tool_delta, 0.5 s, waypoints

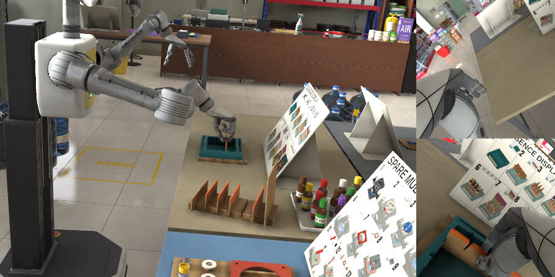R 116 597 1777, 15 99 -3, 99 -15 -4, 0, tips 17 39 133, 18 62 134, 7 48 69, -11 46 62. L -117 409 2309, 0 100 0, -100 0 -5, 104, tips 9 10 133, 25 -112 135, 7 -113 135, -11 -113 131. Base. Camera 655, 2 32 95, 100 -7 0

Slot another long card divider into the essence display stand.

R496504476500500500505t499496501i499503500m500500508r500498509 L500500500500500500500 B500500500
